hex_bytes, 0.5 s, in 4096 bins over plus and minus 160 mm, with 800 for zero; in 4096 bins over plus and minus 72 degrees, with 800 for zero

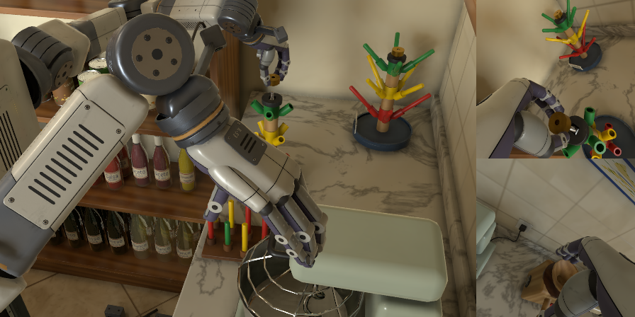R 21 414 393, 0 100 0, 93 0 -36, 96, tips 15 -12 123, 21 106 124, 4 106 125, -13 107 122, -28 104 102. L 77 637 1094, 1 100 0, -67 0 -74, 25, tips 15 -27 124, 24 -67 126, 6 -67 125, -10 -43 56, -22 -41 51. Base. Camera 969, -1 63 78, 100 1 0

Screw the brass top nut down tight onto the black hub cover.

8008008008008008000008008008008008008008008008008008008008008008007F5803945808810800E45800800800800800800800800800800800800800800800800800800
